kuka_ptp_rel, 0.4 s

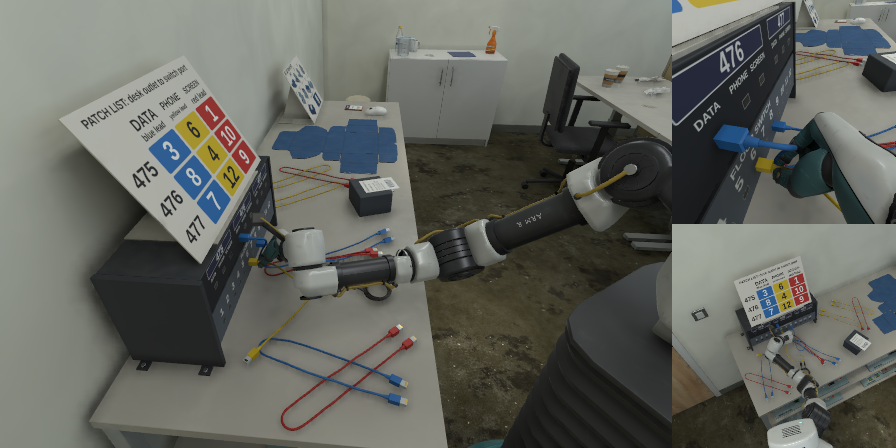R joints 25 35 67 -19 -81 130, 472 -660 86, 50 -39 -77, -61 -79 0, 0, tips 13 38 124, 16 53 126, 6 45 63, -10 42 57, -22 41 51. Torso joints 376. Base. Camera 647 26 683, -39 -71 -58, -88 48 0

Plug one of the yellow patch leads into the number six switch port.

PTP_REL {A1 0.98, A2 -0.27, A3 -1.50, A4 -0.58, A5 0.62, A6 0.17}
SET_ring({ring_x -0.9, ring_y 0.8, ring_z -0.5})
